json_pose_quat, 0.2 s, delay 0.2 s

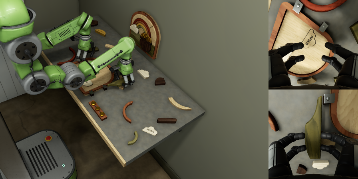R 551 -183 46, 1 0 -100, 4 100 0, 35, tips 18 -26 130, 18 25 130, -18 26 130, -18 -26 130. L 462 78 58, 0 -1 -100, 83 56 -1, 51, tips 18 36 137, 18 -31 131, -18 -30 131, -18 31 131. Base. Camera -46 -928 984, 47 51 -72, 80 -59 10
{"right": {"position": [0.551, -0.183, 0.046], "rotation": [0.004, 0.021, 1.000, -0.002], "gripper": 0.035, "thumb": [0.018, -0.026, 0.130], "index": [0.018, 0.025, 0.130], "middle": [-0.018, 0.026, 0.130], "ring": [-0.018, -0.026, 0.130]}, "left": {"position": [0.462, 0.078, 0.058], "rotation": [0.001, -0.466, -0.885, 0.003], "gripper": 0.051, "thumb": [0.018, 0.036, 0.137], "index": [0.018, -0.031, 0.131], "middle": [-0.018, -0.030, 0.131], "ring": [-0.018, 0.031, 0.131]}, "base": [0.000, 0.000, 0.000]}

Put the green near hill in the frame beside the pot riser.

{"right": {"position": [0.476, -0.085, 0.045], "rotation": [0.000, -0.306, 0.952, 0.000], "gripper": 0.020, "thumb": [0.018, -0.020, 0.128], "index": [0.018, 0.014, 0.126], "middle": [-0.018, 0.016, 0.127], "ring": [-0.018, -0.015, 0.125]}, "left": {"position": [0.492, 0.123, 0.057], "rotation": [-0.002, -0.365, -0.931, 0.000], "gripper": 0.045, "thumb": [0.018, 0.032, 0.133], "index": [0.018, -0.028, 0.131], "middle": [-0.018, -0.028, 0.131], "ring": [-0.018, 0.028, 0.131]}}
